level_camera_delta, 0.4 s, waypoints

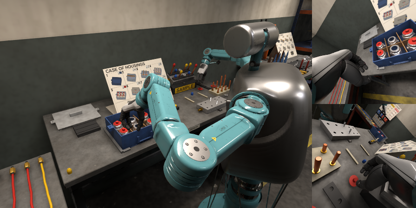R 341 541 1373, 0 100 0, -65 0 -76, 25, tips 15 27 124, 21 67 126, 4 66 125. L -88 430 626, 0 100 0, 90 0 -44, 22, tips 15 -28 124, 21 -65 126, 4 -66 126. Base. Camera 1463, 0 47 88, 100 0 0

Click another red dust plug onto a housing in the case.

R499537499500500500492t500505500i500494500m500496500 L500500500500500500499t500500500i500499500m500500500 B500500500
